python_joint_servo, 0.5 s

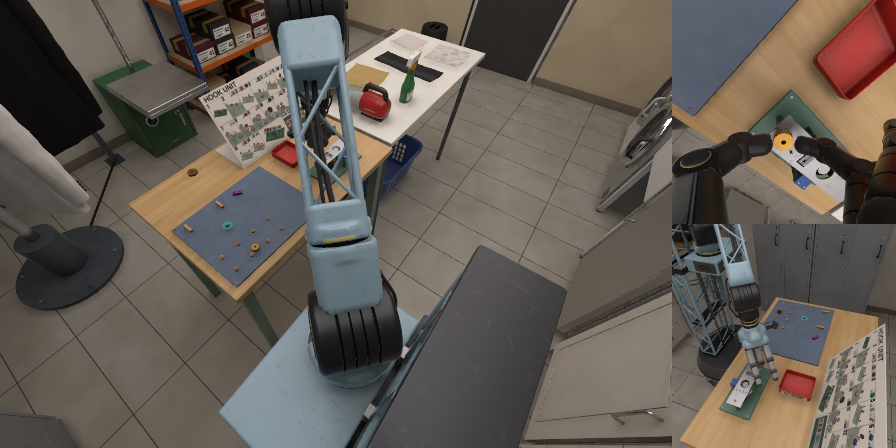R joints 41 44 -6 97 7 33 -3, 568 -519 83, 6 -8 -100, 67 -73 10, 25, tips 0 -26 157, 30 124 157, 0 23 160, -30 124 157. Torso joints 579. Base. Camera -15 144 863, 36 -47 -81, -80 -60 0
arm.servo_j([0.715, 0.768, -0.106, 1.699, 0.114, 0.584, -0.052])
arm.gripper.move(0.025)
arm.move_thumb(0.000, -0.026, 0.157)
arm.move_index(0.030, 0.124, 0.157)
arm.move_middle(0.000, 0.023, 0.160)
arm.move_ring(-0.030, 0.124, 0.157)
torso.move(0.579)
base.move(0.000, 0.000, 0.000)

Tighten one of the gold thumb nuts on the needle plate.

arm.servo_j([0.979, 0.791, 0.213, 1.668, -0.110, 0.643, -0.868])
arm.gripper.move(0.026)
arm.move_thumb(0.000, -0.026, 0.158)
arm.move_ring(-0.030, 0.124, 0.158)
